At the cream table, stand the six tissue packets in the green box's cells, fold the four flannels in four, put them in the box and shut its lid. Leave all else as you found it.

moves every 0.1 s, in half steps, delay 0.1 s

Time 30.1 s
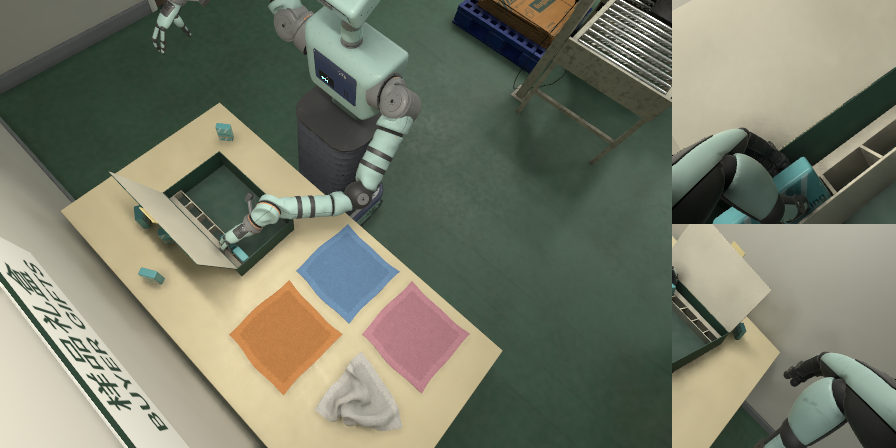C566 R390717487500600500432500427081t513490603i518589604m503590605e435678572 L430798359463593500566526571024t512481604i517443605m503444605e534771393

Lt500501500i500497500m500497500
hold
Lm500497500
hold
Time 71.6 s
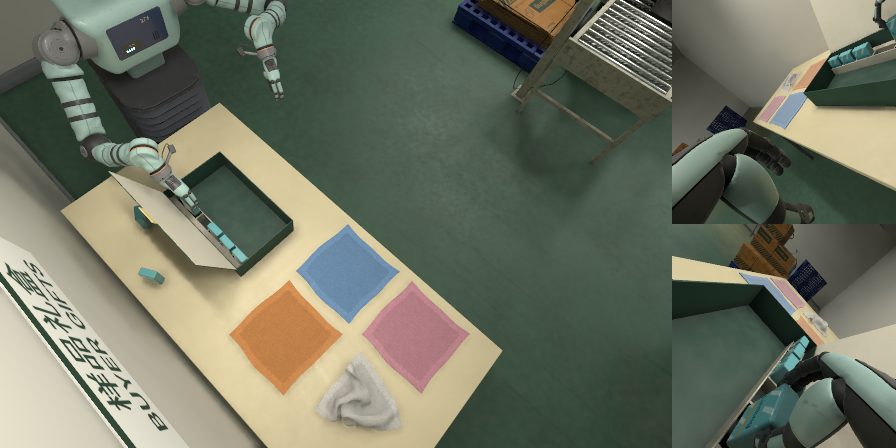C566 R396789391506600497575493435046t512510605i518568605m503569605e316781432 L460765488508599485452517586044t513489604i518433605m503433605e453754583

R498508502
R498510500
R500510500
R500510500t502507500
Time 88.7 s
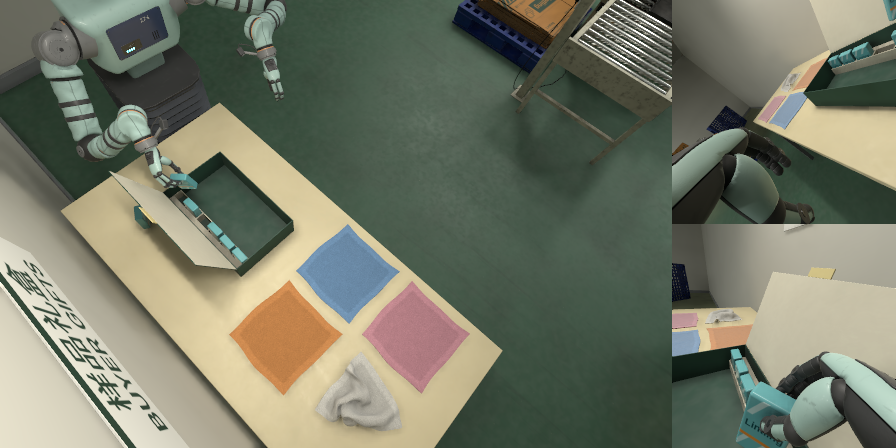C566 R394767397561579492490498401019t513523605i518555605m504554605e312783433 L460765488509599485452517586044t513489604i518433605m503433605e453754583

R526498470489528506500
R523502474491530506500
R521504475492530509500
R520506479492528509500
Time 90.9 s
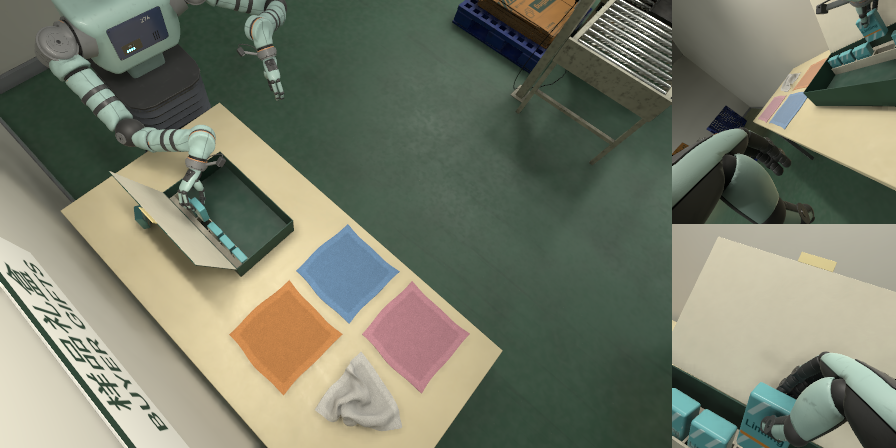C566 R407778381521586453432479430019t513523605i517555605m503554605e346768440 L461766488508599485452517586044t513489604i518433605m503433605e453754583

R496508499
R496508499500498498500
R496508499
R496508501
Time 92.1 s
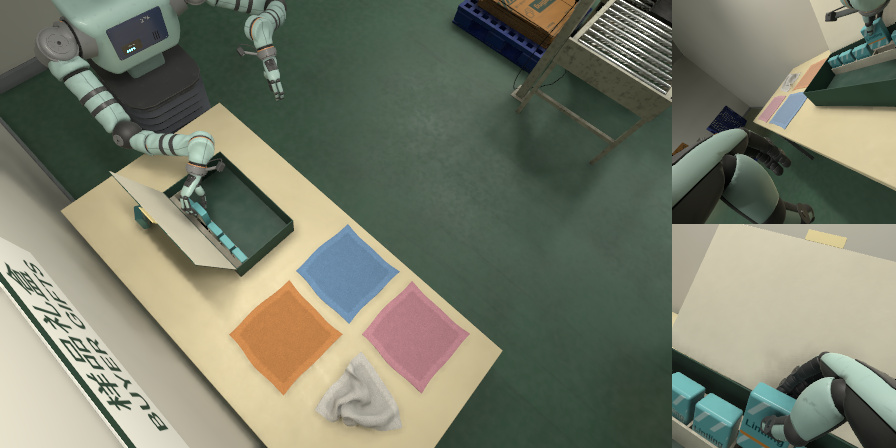C566 R407785380524586454433481428019t513523605i517555605m503554605e343771440 L460765488508599485452517586044t513489604i518433605m503433605e453754583

R496508501
R498508500
R498508500
R496508501
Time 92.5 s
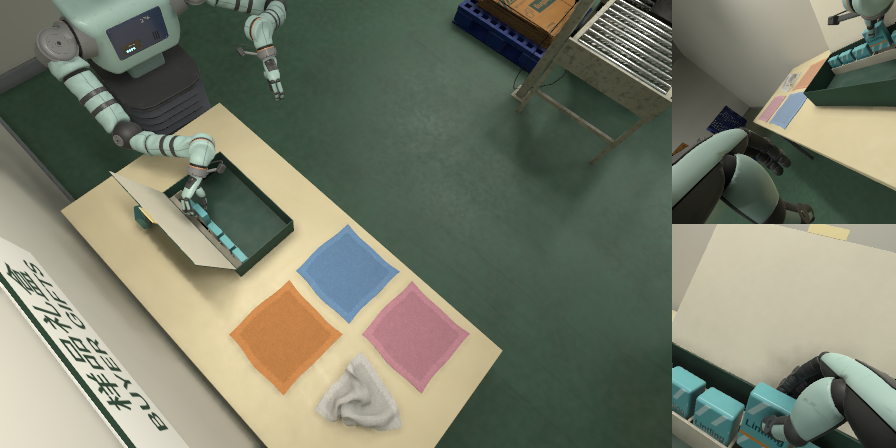C566 R407788380524586454433481428019t513523605i517555605m503554605e343772440 L460765488508599485452517586044t513489604i518433605m503433605e453754583

R496508501
R496506499
R496508499
R498508502
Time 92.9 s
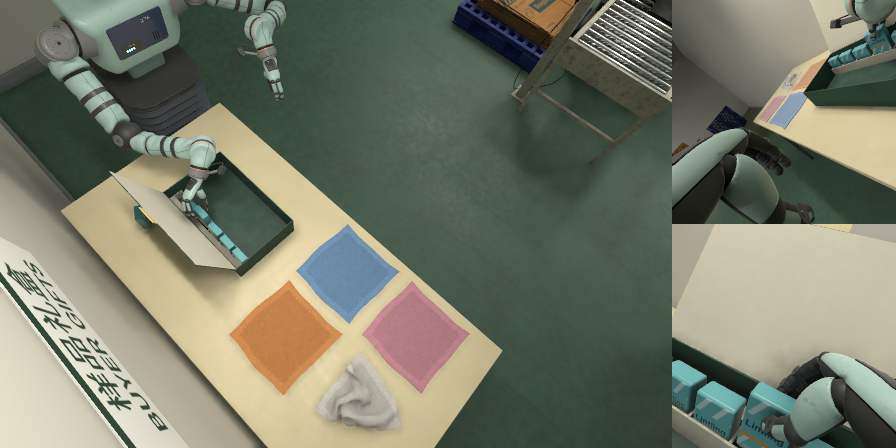C566 R407790380524586454433481428019t513523605i517555605m503554605e342773440 L461765488508599485452517586044t513489604i518433605m503433605e453754583

R498508502e499496494
R496508499
R496508499
R496508501
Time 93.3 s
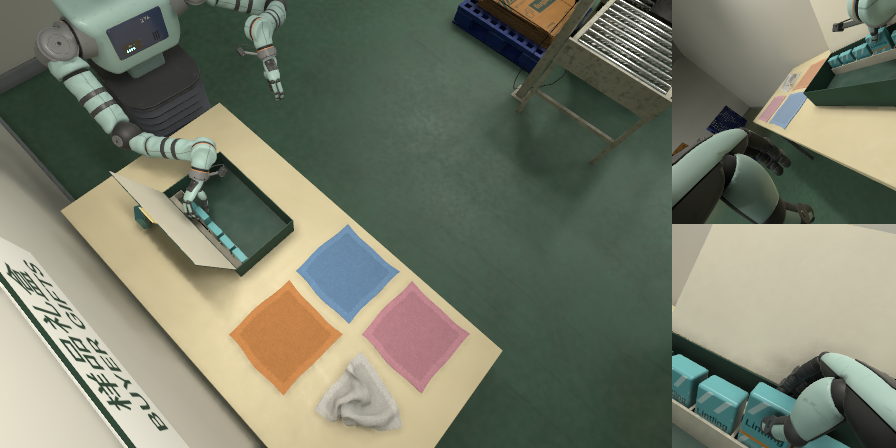C566 R407792380524586454433481428019t513523605i517555605m503554605e342773440 L461766488508599485452517586044t513489604i518433605m503433605e453754583

R498508502t499508498m500499500
R498506502498500502500
R498506502
R498508500
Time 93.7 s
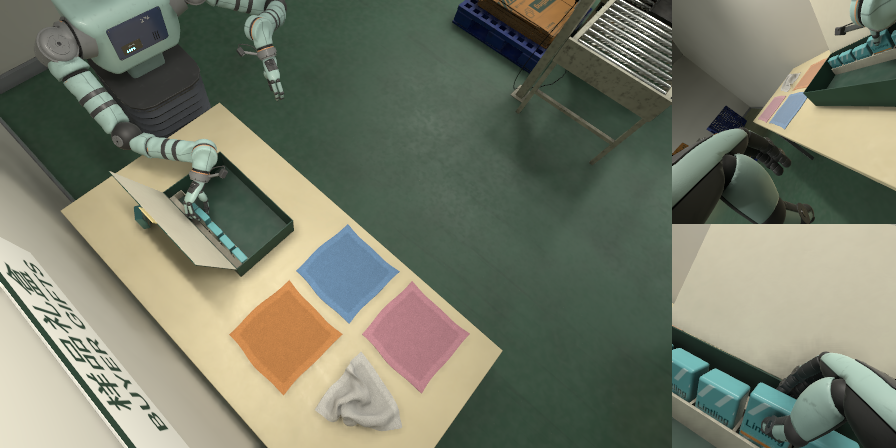C566 R407795381523585453433479429019t511523605i517555605m503555605e341773440 L461765488508599485452517586044t513489604i518433605m503433605e453754583

R498508500498500502500
R498506502
R498506502t502508498
R498504502500500500500
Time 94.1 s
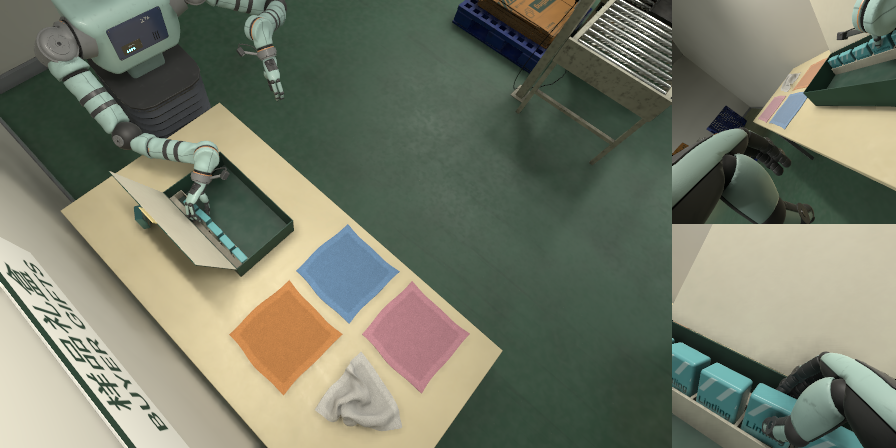C566 R407797380522585452433478429019t511523605i517555605m503555605e342773440 L461765488508599485452517586044t513489604i518433605m503433605e453754583

hold
hold
hold
Rt501504499i500497499
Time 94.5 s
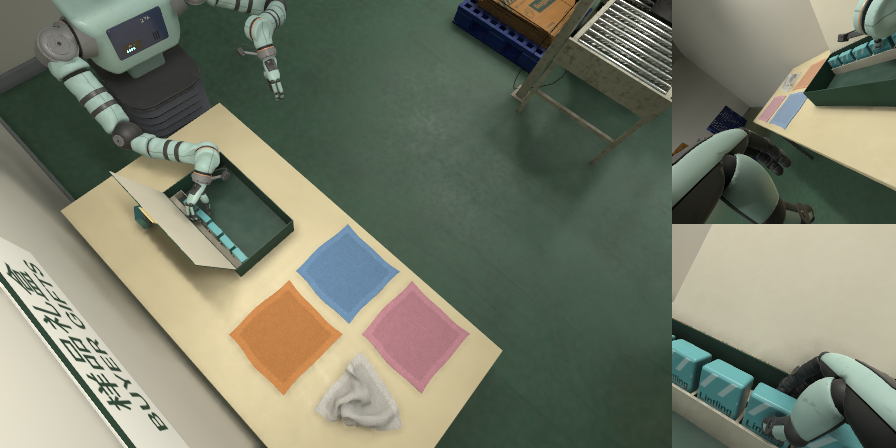C566 R407798381522585452433478429019t512523604i517555605m503555605e342773441 L461765488508599485452517586044t513489604i518433605m503433605e453754583

Rt500499500i500501500m500501500
hold
Rt500499500i500502500m500502500
Rt500498500i500502500m500503500
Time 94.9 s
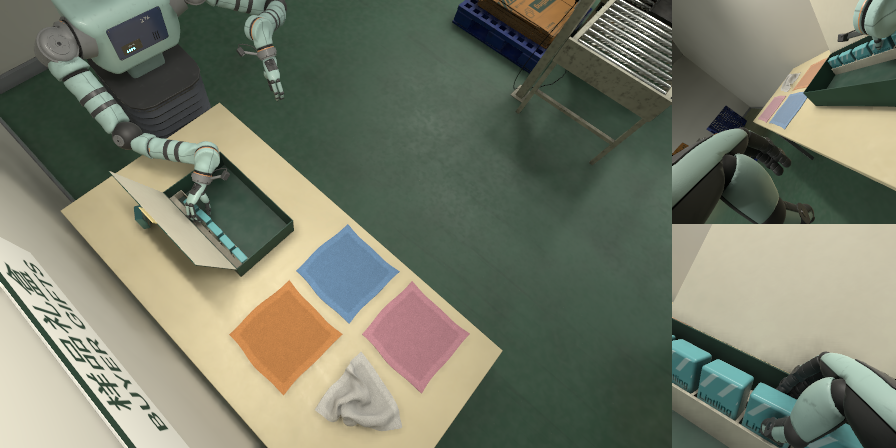C566 R407798381522585452433478429022t512521605i517556605m503556605e342773441 L461765488508599485452517586044t513489604i518433605m503433605e453754583

Rt500497500i500503500m500504500
Rm500503500
hold
Rm500502500
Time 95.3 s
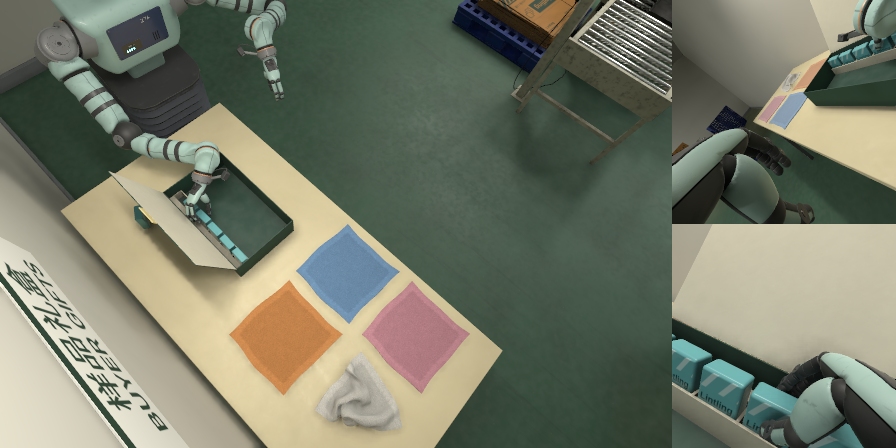C566 R407798381522585452433478429028t511519605i517559606m503559605e342773441 L461765488508599485452517586044t513489604i518433605m503433605e453754583

hold
hold
hold
R496494499t500499500i500501500m500502500
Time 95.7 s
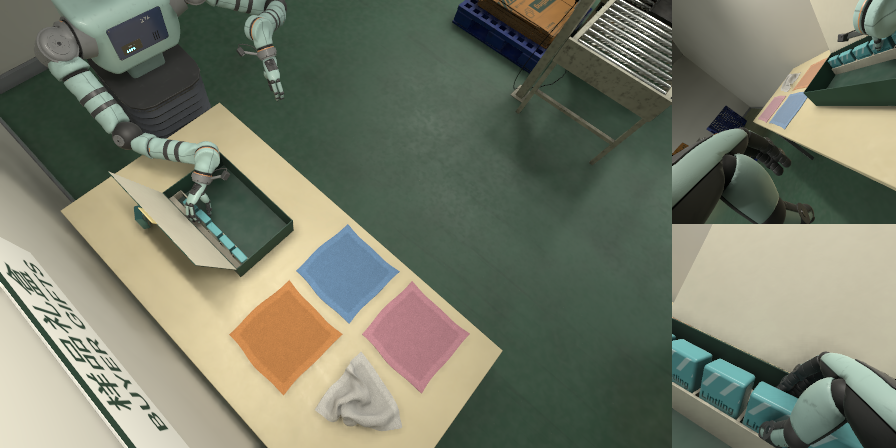C566 R407798381522585452433478429029t511518605i517560606m503560605e342773441 L461765488508599485452517586044t513489604i518433605m503433605e453754583

R496490499t500499500i500501500
R496484501t501498500i500502500m500504500
R496478501t501500500i500500499m500502500
R498470502t501497500i500503500m500503500
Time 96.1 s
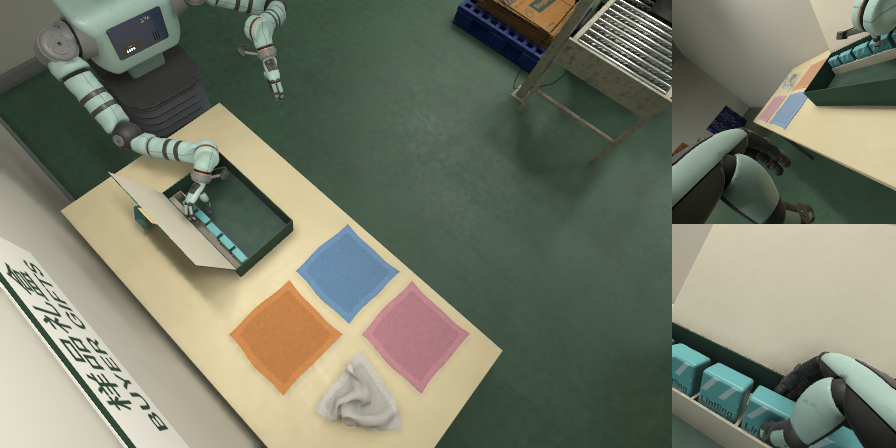C566 R407796381522585452433478429032t512517605i517561606m503562605e342773441 L461765488508599485452517586044t513489604i518433605m503433605e453754583

R498462502t501500500i500501500m500500501
R497462504502496500500t500497500i500504500m500502500
R496466509504492501500t500498500
R493472517506484501500i500502500e485504491
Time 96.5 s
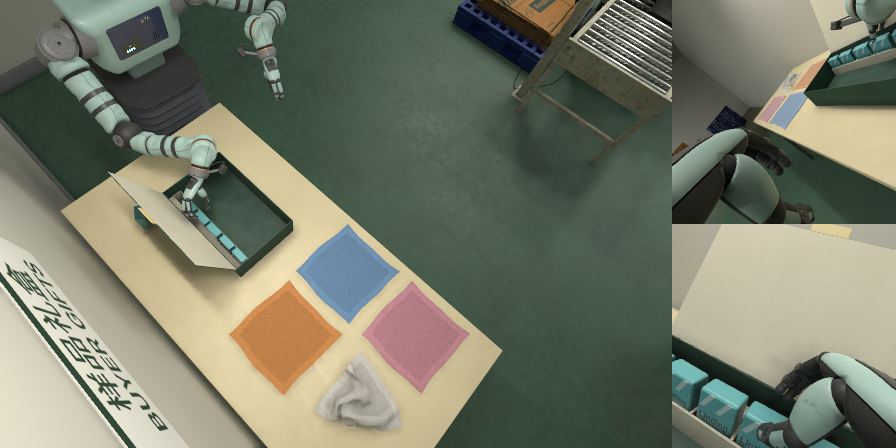C566 R407789381523586454435478427035t512516605i517563605m503564606e342773440 L461765488508599485452517586044t513489604i518433605m503433605e453754583

R489478524509476504500i501500500m500499500e476510489
R489482526513474505500i500501500m500501500e477514492
R491484527513474505500m500501500e481514494
R491484527513472505500m500501500e480512496
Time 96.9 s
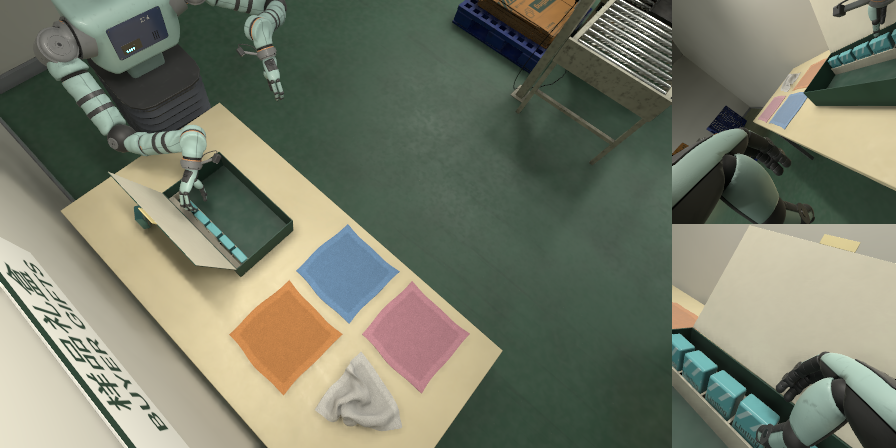C566 R405784388528590467452484414038t512514605i518565605m503565605e336776439 L460766488508599485452517586044t513489604i518433605m503433605e453754583

R489484526513472505500t500499500e480510496
R487484526511472506500e482508497
R487486526511472506500e484508497
R487486526511472506500e484506497
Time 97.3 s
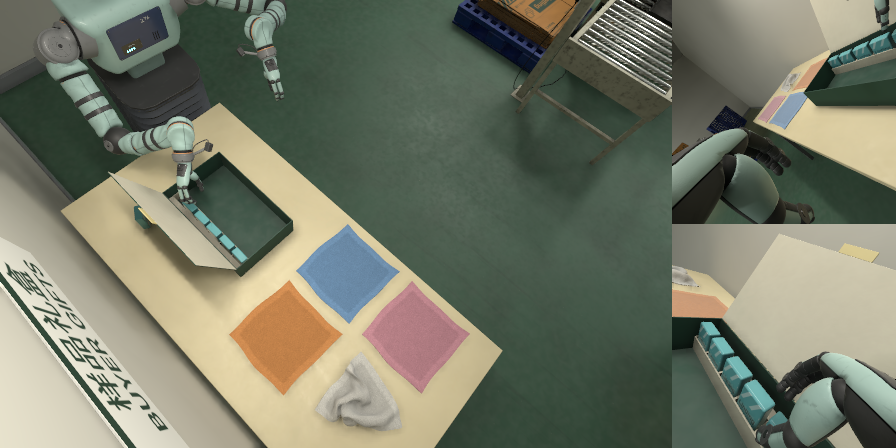C566 R404782393530593480470490405039t512514605i518565605m503565605e333778439 L460765488508598485452517586044t513489604i518433605m503433605e453754583

R483488525511472506500e484506497
R481488525509472508500
R481488525507472507500
R479490523507470507500
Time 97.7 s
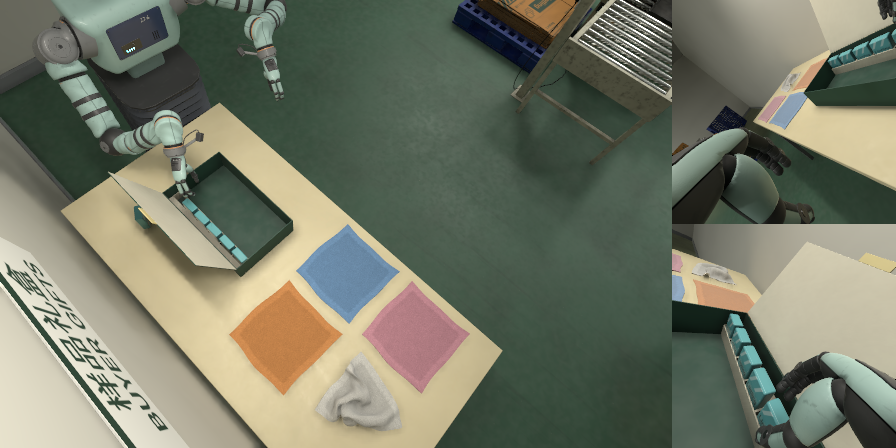C566 R400780400527596495494496400039t512514605i518565605m503565605e329781439 L460765488508599485452517586044t513489604i518433605m503433605e453754583

R477490522509470508500
R474492521507472507500
R472494521505472505500e479508494
R468494520505470505500e475506493
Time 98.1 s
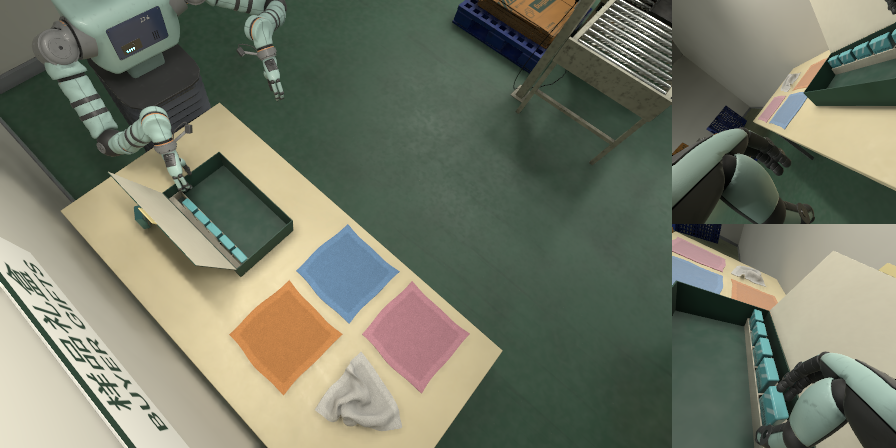C566 R396779405523597504514501401039t512514605i518565605m503565605e326782439 L460765488508599485452517586044t513489604i518433605m503433605e453754583

R466494520505470507500e474508497
R462496519505470505500t501499500
R458500518505470505500
R456500516503470505500
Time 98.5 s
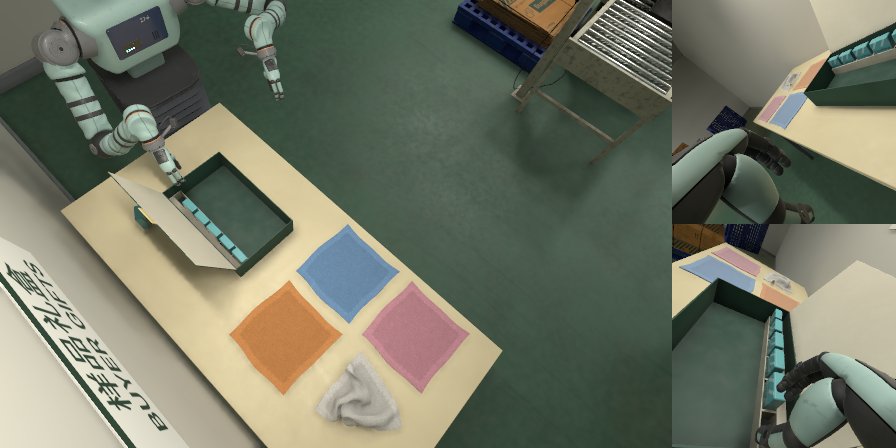C566 R388778410517598512536505407039t513513605i518565605m503565605e320785438 L460765488508599485452517586044t513489604i518433605m503433605e453754583

R455500514502468502500
R453502513502468502500m500501500
R451502513504470503500
R449504511504470503500
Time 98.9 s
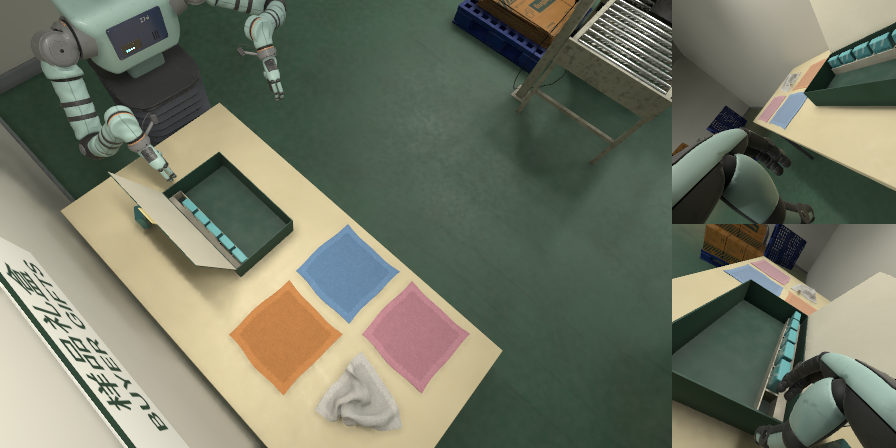C566 R378779413512598517558507419040t513513605i518565605m503566605e310787438 L460765488508599485452517586044t513489604i518433605m503433605e453754583

R448506508502470502500
R448506506500470500500
R448506504500468500500i500501500e459510511
R449506501502470500500t500499500e463510511
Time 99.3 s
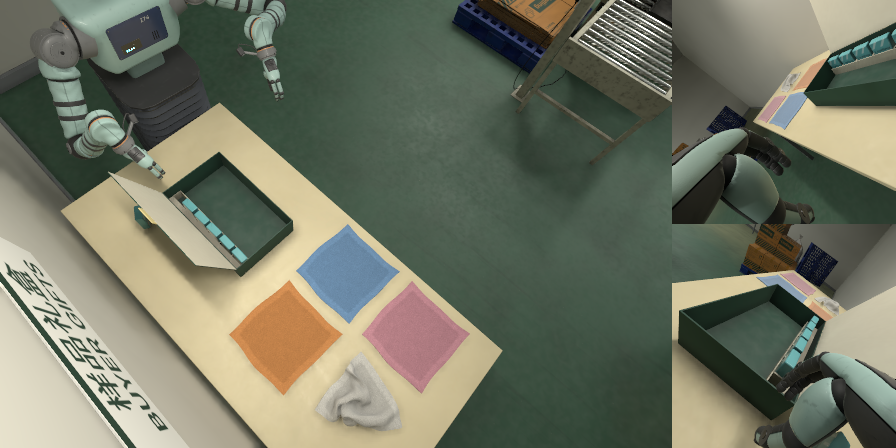C566 R365781415506598520577508437040t513513605i518566605m503566605e297789440 L460765488508599485452517586044t513489604i518433605m503433605e453754583

R449508499500470498500
R452508495500470498500
R457508492500470498500
R461508489498470498500
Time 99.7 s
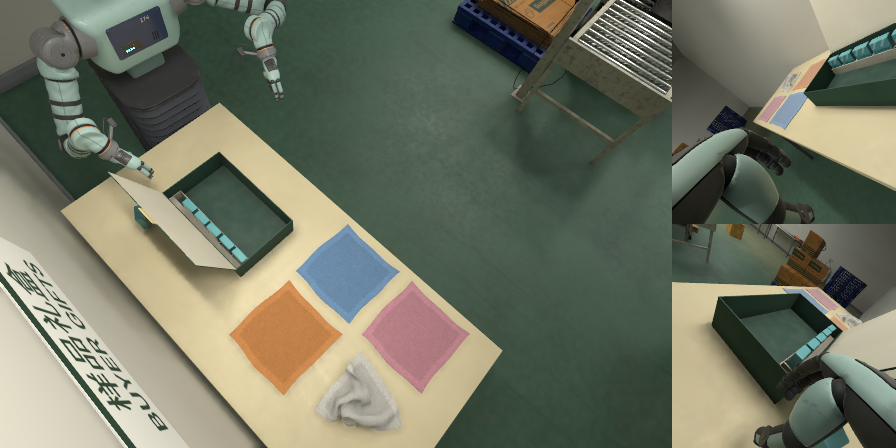C566 R355783414503598521590506456041t513512605i518566605m503566605e289791442 L460765488509598485452517586044t513489604i518433605m503433605e453754583

R464508485497470495500e490504508
R469508480497470495500e499504506
R478508476495470495500
R486508469495470493500i500501500m500501500
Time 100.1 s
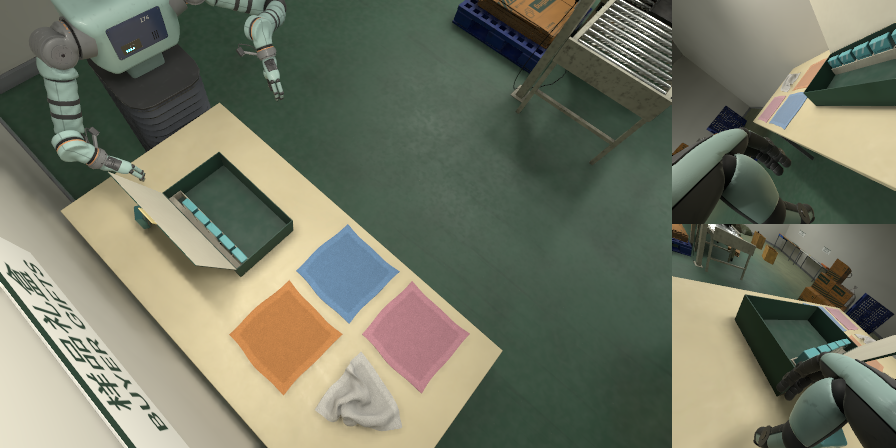C566 R349785410503598519597502475041t513512605i518566605m503566605e287791443 L460765488509599485452517586044t513489604i518433605m503433605e453754583

R491508464496470491500
R496506458494472489500
R502506456494474489500e519488477
R509506451494474489500t500499500e521482474
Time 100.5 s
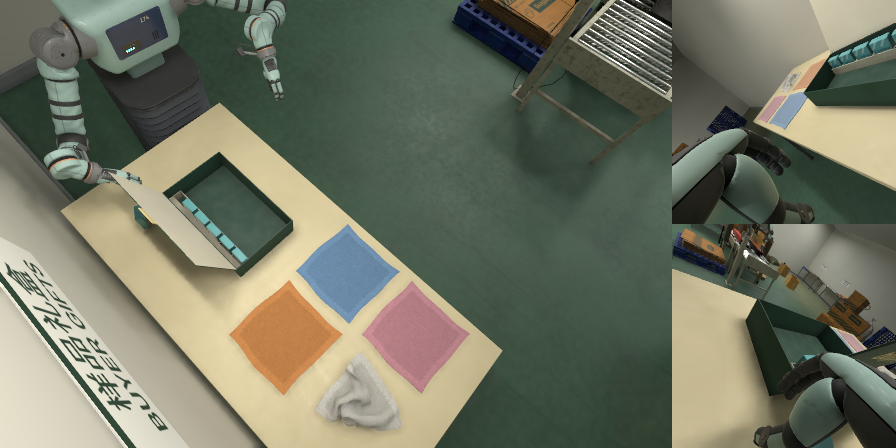C566 R348788401506598517600494498042t513512605i518567605m503567605e290790441 L460765488509599485452517586044t513489604i518433605m503433605e453754583

R512504447492474486500e534480472
R516502446493476484500e544480472
R521504445495476485500e545474468
R519504453496480487500e537472468
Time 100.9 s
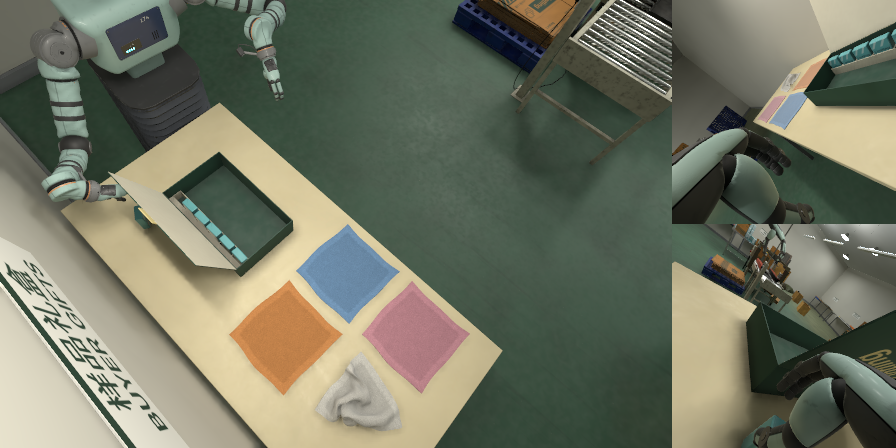C566 R351789389514598515597483518043t513512605i518567605m503567605e296786435 L460765488509599485452517586044t513489604i518433605m503433605e453754583

R513502464496486489500
R508498479497492493500
hold
hold
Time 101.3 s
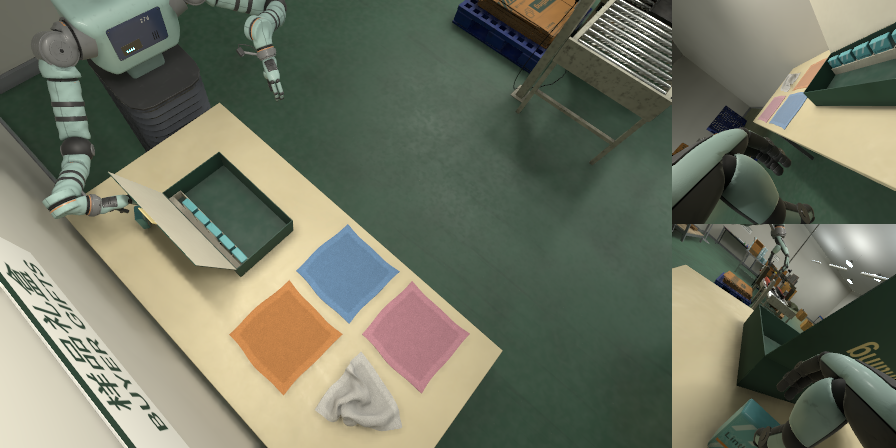C566 R354790382519597515593477528043t513511605i518567605m503567605e302781429 L460765488509599485452517586044t513489604i518433605m503433605e453754583

R498498502
R498502500
R498508500
R500512502
